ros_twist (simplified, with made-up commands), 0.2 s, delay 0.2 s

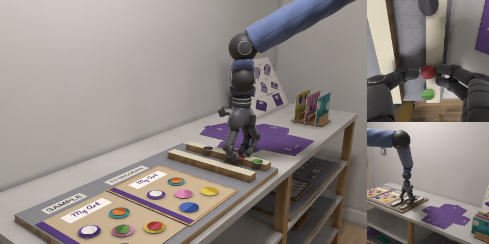R 397 -820 46, -2 -2 -100, -63 -78 3, 35, tips 0 -30 159, 15 28 160, -15 28 160. Base. Camera 544 316 495, 4 -96 -28, -100 -4 0

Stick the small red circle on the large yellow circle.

twist: {linear: {x: 0.000, y: 0.000, z: 0.000}, angular: {x: 0.00, y: 0.00, z: 0.00}}
gripper: {position: 0.027}
thumb: {thumb_x: 0.000, thumb_y: 0.026, thumb_z: 0.002}
index: {index_x: 0.000, index_y: -0.023, index_z: -0.002}
middle: {middle_x: 0.000, middle_y: -0.023, middle_z: -0.002}
cmd_vel: {linear: {x: 0.000, y: 0.000}, angular: {z: 0.00}}
